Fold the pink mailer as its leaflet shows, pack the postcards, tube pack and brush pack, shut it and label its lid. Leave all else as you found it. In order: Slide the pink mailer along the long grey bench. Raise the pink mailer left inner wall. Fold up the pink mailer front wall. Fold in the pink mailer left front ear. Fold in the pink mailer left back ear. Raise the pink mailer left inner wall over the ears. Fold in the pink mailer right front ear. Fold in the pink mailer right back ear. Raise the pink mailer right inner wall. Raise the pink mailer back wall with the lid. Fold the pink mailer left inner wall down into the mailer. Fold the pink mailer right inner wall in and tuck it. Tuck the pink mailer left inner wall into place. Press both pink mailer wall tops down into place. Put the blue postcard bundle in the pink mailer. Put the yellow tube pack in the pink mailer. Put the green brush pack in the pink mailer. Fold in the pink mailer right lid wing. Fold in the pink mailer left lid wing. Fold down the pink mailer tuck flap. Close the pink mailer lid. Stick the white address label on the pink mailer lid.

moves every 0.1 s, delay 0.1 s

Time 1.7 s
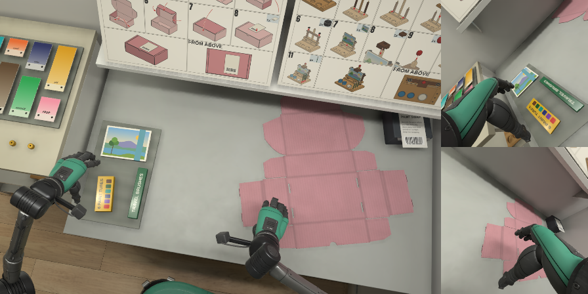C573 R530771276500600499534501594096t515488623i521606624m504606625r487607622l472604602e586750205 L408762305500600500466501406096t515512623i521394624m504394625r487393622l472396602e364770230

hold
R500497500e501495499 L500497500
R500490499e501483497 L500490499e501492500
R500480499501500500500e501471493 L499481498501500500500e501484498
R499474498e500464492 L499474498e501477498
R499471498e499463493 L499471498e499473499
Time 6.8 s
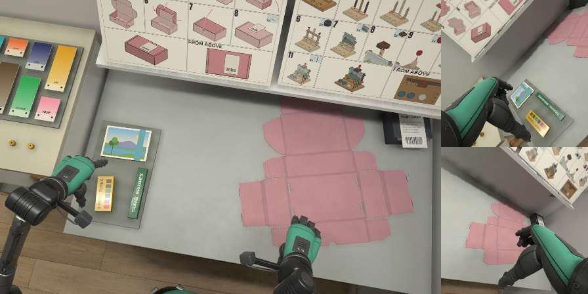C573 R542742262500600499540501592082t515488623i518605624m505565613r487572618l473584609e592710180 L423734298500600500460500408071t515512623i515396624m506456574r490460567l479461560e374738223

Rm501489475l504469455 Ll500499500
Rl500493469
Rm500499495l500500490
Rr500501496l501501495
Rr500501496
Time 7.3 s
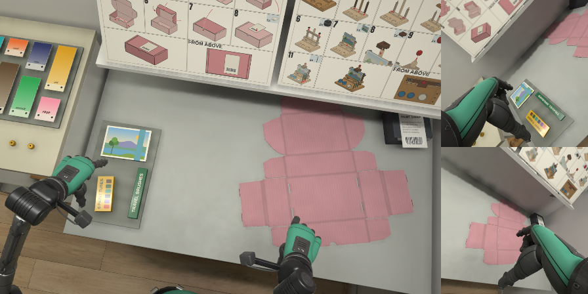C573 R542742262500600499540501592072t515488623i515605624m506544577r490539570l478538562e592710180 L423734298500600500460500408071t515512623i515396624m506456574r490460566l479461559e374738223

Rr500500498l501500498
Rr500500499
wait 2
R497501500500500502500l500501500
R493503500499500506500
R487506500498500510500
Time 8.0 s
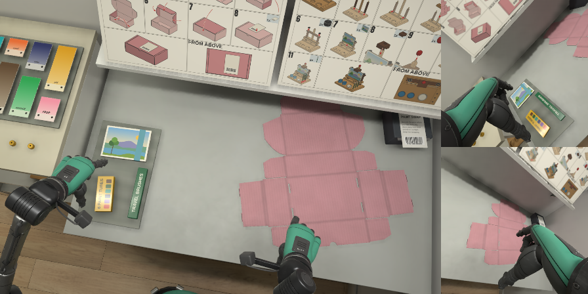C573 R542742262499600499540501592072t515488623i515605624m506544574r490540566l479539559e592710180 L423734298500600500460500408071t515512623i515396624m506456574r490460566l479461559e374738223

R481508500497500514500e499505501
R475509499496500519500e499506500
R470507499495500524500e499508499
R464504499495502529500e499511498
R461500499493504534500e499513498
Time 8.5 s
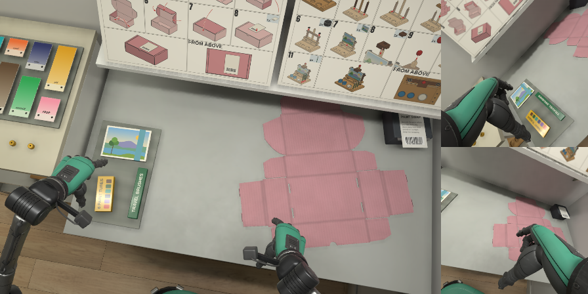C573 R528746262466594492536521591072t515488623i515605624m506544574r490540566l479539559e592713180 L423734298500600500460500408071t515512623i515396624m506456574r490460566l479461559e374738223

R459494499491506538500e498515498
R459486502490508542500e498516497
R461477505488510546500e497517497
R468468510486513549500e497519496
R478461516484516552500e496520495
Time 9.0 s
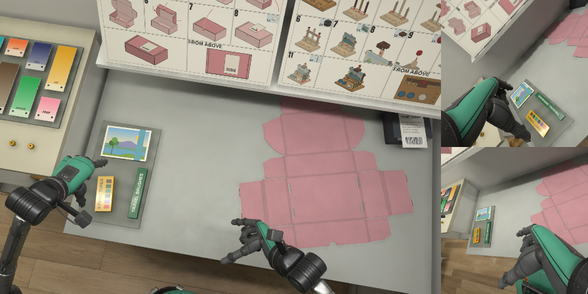C573 R505738263411545489519558579072t515488623i515605624m506544574r490540566l479539559e590721179 L423734298500600500460500408071t515512623i515396624m506456574r490460566l479461559e374738223

R492456523481519555500e496521494
R509455531478522557500e496521493
R527459538475524559500e495522492
R546468543473525560500e494522491
R563482547471526561500e493523490
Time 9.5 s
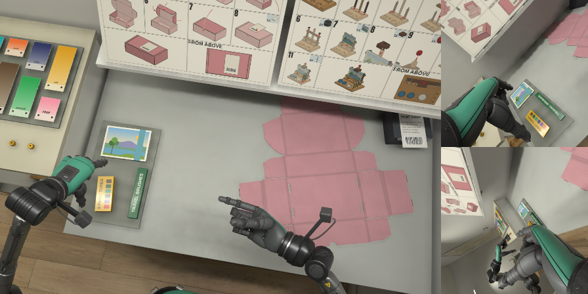C573 R505715277410461521478580555072t515488623i515605624m506544574r490540566l479539559e588731177 L423734298500600500460500408071t515512623i515396624m506456574r490460566l479461559e374739223

R578502547469527561500e492523489
R588524543467528561500e492522488
R593546535466529560500
R591567524465529559500
R584583512466529558500
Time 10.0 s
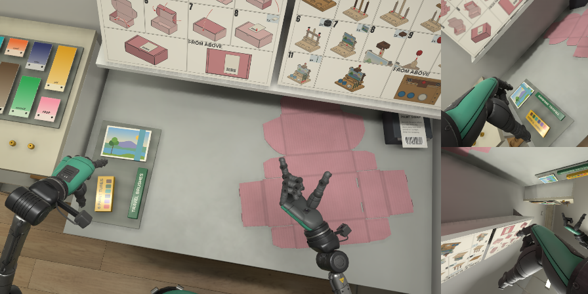C573 R554722303512444582421545542072t515488623i515605624m506544574r490540566l479539559e585742171 L423734298500600500460500408071t515512623i515396624m506456574r490460566l479461559e374738223

R574590501467528556500e491518491
R560590495468528554500
R545582494470527551500
R529567497473526548500
R514552500475523545500
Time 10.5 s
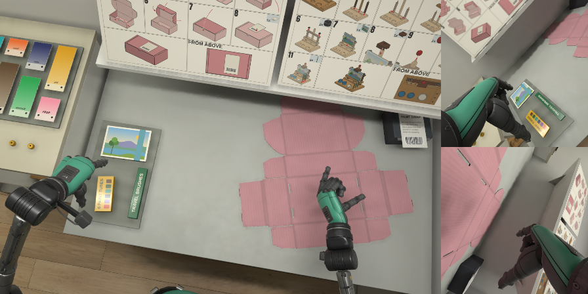C573 R588769302565535567429498570072t515488623i515605624m506544574r490540566l479539560e581749169 L423734298500600500460500408071t515512623i515396624m506456574r490460566l479461559e374739223

R499538501477521542500
R488528500479518539500
R480520498481515535500e488490526
R476513497483512531500e491488523
R475507497485509526500e492489520
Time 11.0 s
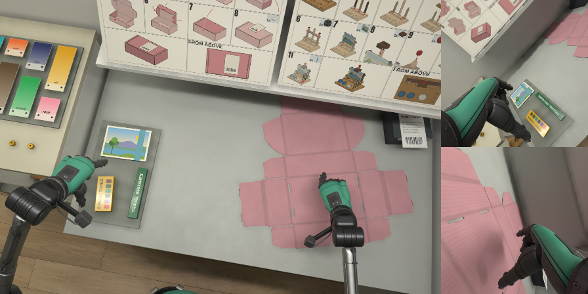C573 R583789300534591523462491592072t515488623i515605624m506544574r490540566l479539560e574746183 L423734298500600500460500408071t515512623i515396624m506456574r490460566l479461559e374738223

R476504496487507522500e492491517
R479500497489505518500e493492513
R483499497492504514500e495493510
R489499498494502509500e497496507
R494499499497501505500e498498504
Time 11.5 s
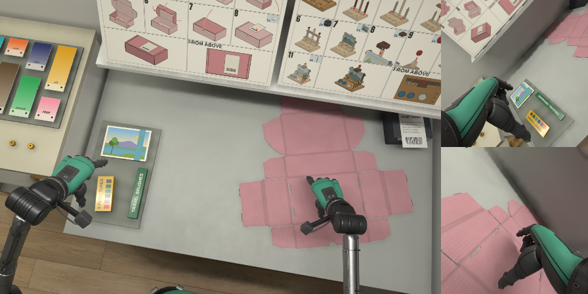C573 R571791298503600502474499597072t515488623i515605624m506544574r490540566l479539560e570741191 L423734298500600500460500408071t515512623i515396624m506456574r490460566l479461559e374738223

hold
R500498500
hold
hold
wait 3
L501501501
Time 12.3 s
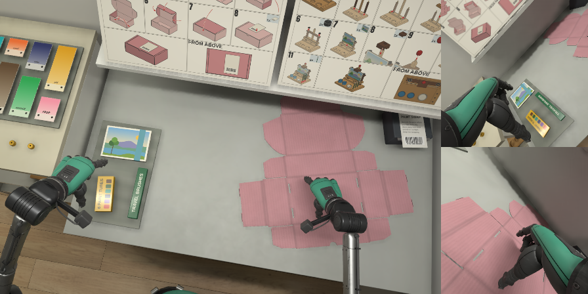C573 R570790298500600500474500597072t515488623i515605624m506544574r490540566l479539560e570740192 L423734298500600500460500408071t515512623i515396624m506456574r490460566l479461559e374738223

L506506503499503499500
L514514507498506497500e508507504
R500500500 L523522511498509495500e513512506
L533529514498513494500e518515508
L543536514498516494500e522517511
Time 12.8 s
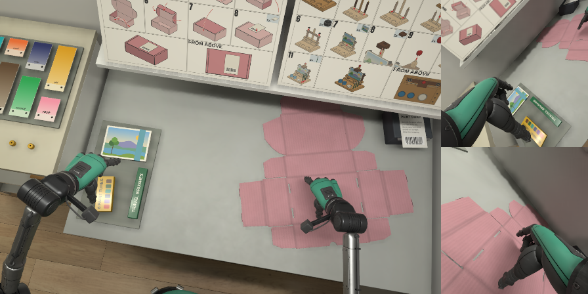C573 R570790298500600500474500597072t515488623i515605624m506544574r490540566l479539560e570740192 L430741301505600497451500413071t515512623i515396624m506456574r490460566l479461559e377741225

L555540514498519493500
L566543512499521492500
L576543508501522492500e536515516
L584543502502523493500e539513516
L587540496504524494500e540510516
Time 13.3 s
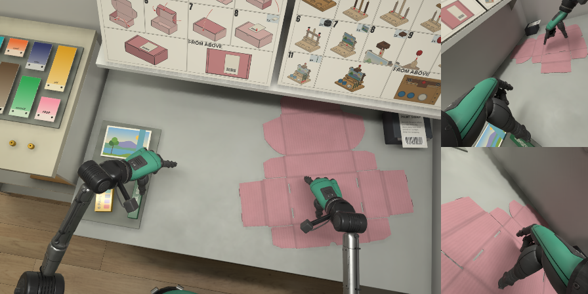C573 R570790298500600500474500597072t515488623i515605624m506544574r490540566l479539560e570741192 L463762306514599491424505436071t515512623i515396624m506456574r490460566l479461559e391749232

L587536490506523494500e540507515
L583532485507522496500e539503514
L576527483508520497500e537500513
L566523483509518498500e533499511
L554519483509515499500e527498508
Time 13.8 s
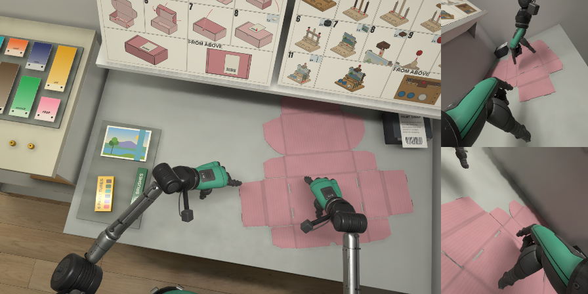C573 R570790298500600500474500597072t515488623i515605624m506544574r490540566l479539560e570740192 L502778301517598494406514468071t515512623i515396624m506456574r490460566l479461559e412751241

L541514486508512499500e521497506
L528509490506508499500e515497504
L516505494503504500500e509498502
L506502497
hold
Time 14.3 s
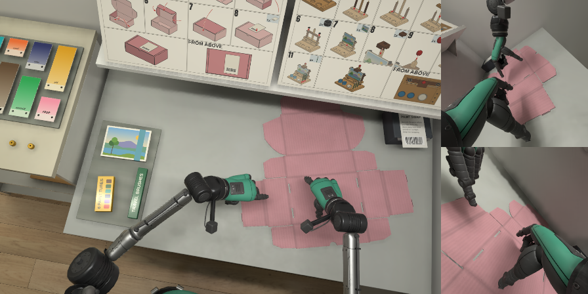C573 R570790298500600500474500597072t515488623i515605624m506544574r490540566l479539560e570740192 L522785295517599502402517488071t515512623i515396624m506456574r490460566l479461559e423750244

hold
hold
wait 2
R500502500t500503501i500492502 L500502500t500497501i500503501
R500505500t500508502i500486502 L500505500t500492501i500508501
R500507499t500511501i500484497 L500507500t500489501i500512501
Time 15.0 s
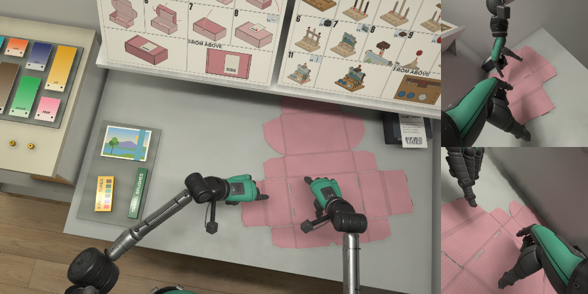C573 R570791298500600500474500597070t515488623i515603624m506544574r490540566l479539560e570740192 L522785295517599502402517488070t515512623i515397625m506456574r490460566l479461559e423750244

R500507499t500512500i500488493 L500507500t500488500
R500507500t500509498i500490486 L500506500t500490497i500505498
R500506500t500509493i501491486 L500506499501501499500t500489491i500507490
R500506500t500511485i500497492 L500506500t500488483i500511483
R499507500t500510486i500499498 L500506500500500500500t501491489i500508489
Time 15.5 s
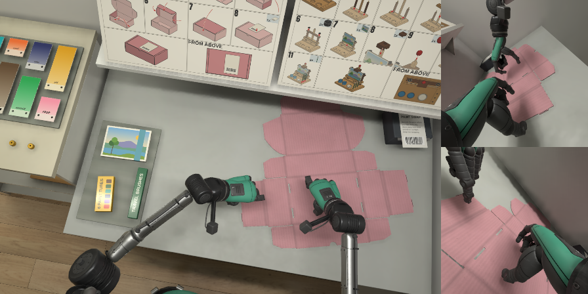C573 R570794298500600500474500597041t516506622i515580612m506544574r490540566l479539560e569741192 L522789295517598502402517489043t515493621i515413623m506456574r490460566l479461559e423751243

R499507500t500509498i501493497m500500499r500500499l500500499 L500506500t500493499i501507498m500500499r500500499l500500499
R500507499t499498502i500499498m500499500r499500500l500499500 L500507499t500499497i500500497m500500501r499500500l500501500
R500506499t500500498i500501500r499500500 L500507500t499497498i500503498m500501500r500500499
R500506500t500500493i499503500m500500501r500500501l500500501 L500507500t500489496i501510496m500500497r500500497l500500498
R500506500t501501495i500501500 L500506500t501481494i503518493m500500497l501500497
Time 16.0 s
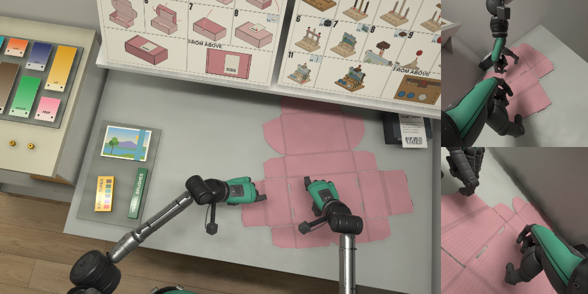C573 R570798297500600500474500597030t515515613i516576607m506543574r490540566l479539559e568742192 L522792295517598502402517489029t516483610i516423611m506456574r490460566l479461559e424752242

R500506500 L500506499t500503498i500497498m500500501r500500501l500500501
Rt500500499r500500499 Lt500511500i499489500m500500502l500500502
R500501500 Lm500500502
hold
hold
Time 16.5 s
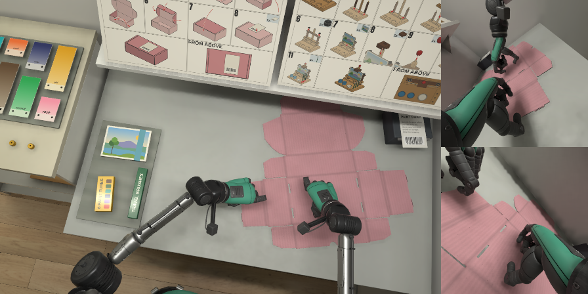C573 R570800297500600500474500597030t516516607i516578608m506544575r490540566l479539560e567742193 L522795295517598502402517489027t516482607i516424608m506457574r490460566l479461559e424752242

R500506500 L501510498
R500514500 L502520495
R500519500 L502522495
R500517501 L502516499
R500514499 L501509500
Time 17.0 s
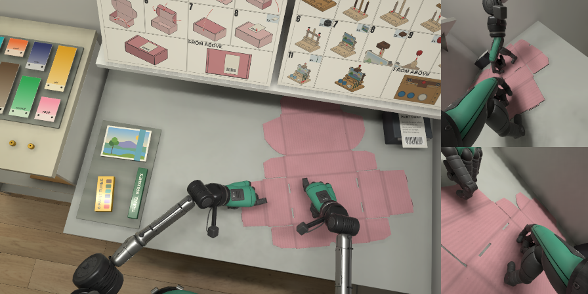C573 R570804298500600500474500597030t516516607i516578608m506544575r490540566l479539560e565743194 L522801293517598502402517489029t516483607i516423608m506457574r490460566l479461559e425754240

R500514499499500500500
L501503503t500501500
hold
L502503502
R501512500 L506502502
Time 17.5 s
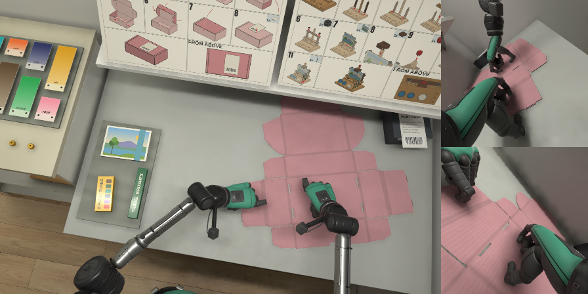C573 R570804298501600500475500597029t516516607i516578607m506544575r490540566l479539560e564742195 L523803293517598502402518489029t516484607i516423608m506457574r490460566l479461559e426755240

R501511500t500499501 L510502503
L511502503
L508501502
R500511499 L506499501
L505495502
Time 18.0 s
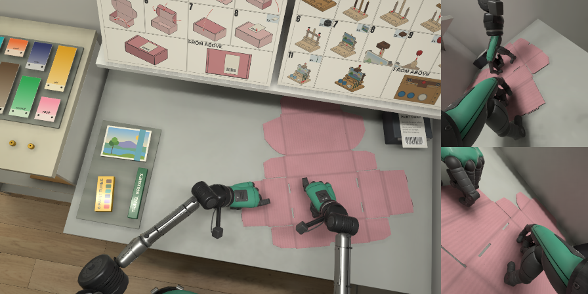C573 R570804298501600500475500597030t516516607i516577607m506544575r490540566l479539560e564742195 L525803293517599502402517489031t516486607i516423608m506457574r490460566l479461559e429754240

L506491502t500498499
L506488501t499497498
Rt501499500 L508486501t499496498
L510484501
Rt503499500i500501501 L514479501t499496498
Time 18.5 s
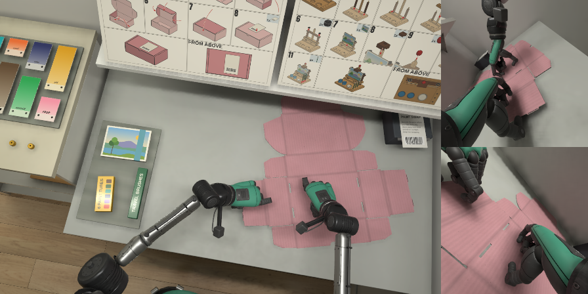C573 R570804298501600500475500597029t514516607i516578607m506544575r490540566l479539560e565742195 L526798294517599502402517489032t516486608i516423608m506457574r490460566l479461559e429753241

L519476501500500498500t499495498
L523477502500500496500
Rt504498500 L526481502501501494500
Rt505498501 L529487503501501492500t500497498
L529493503500500492500
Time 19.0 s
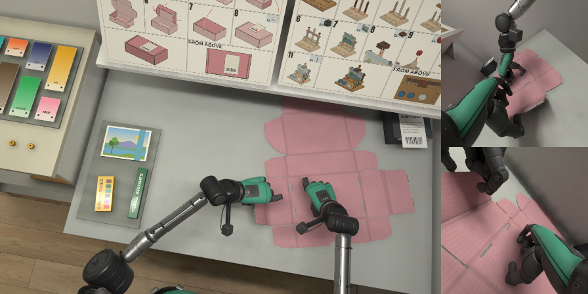C573 R570804298501600501474500597029t514517607i516578607m506544575r490540566l479539560e565742195 L534787294521598503403522489028t515482606i516423608m506457574r490460566l479461559e433750243

Rt505498501i499501501 L524500503500500493500t501500500
L518505502t501503501
L510510502500500504500
Rt505498500 L504511501499500512500t500498501i500503500
L497507501498500515500t500495500i500505500
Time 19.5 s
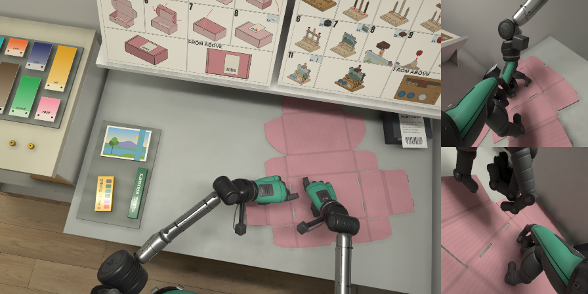C573 R571804298501600500474500597029t515517607i516578607m506544575r490540566l479539560e565742195 L545787295527596503404528490028t516482606i516423608m506457574r490460566l479461559e442749243

L491504500498499516500i500505500
L488503500498499516500t501497500i501505500
Rt505497500 L487503499498500515500i501505500
Rt505497501 L488503499498501515500
L489503499498500514500t500498500
